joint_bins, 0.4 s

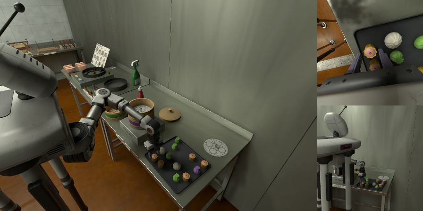R joints -58 100 101 128 88 75 17, 615 -30 55, 0 0 -100, 100 7 0, 49. Torso joints 683. Base. Camera 267 -607 872, 46 69 -56, 83 -56 -1

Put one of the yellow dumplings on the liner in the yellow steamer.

131 123 138 127 138 123 126 113 128 128 128 128
